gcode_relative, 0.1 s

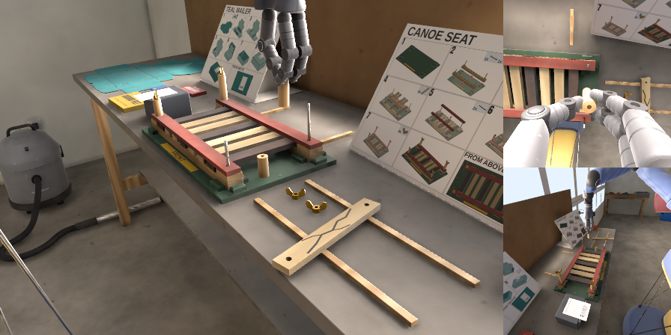R 722 -240 1035, 0 0 -100, 0 -100 0, 7, tips 0 -16 176, 15 13 178, -15 13 177. Base. Camera 256 -958 1244, 42 80 -43, 86 -50 -8

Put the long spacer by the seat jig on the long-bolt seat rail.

G91 G1 X1.0 Y0.3 Z0.1 A0.0 B0.0 C0.0 S0.0
